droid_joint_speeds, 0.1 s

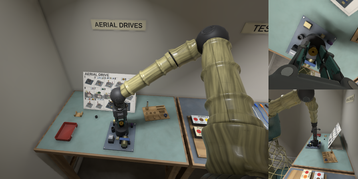R joints 112 42 42 118 -89 -54 -94, 623 -206 935, -1 0 -100, -31 -95 1, 33. Torso joints 774. Base. Head -27 39. Camera 126 -40 1633, 69 -36 -64, -46 -89 0

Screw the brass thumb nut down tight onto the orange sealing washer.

[0.00, 0.00, 0.00, -0.01, 0.01, 0.00, -0.01, 0.81, 0.000, 0.000, 0.000, 0.00, 0.00, 0.00]
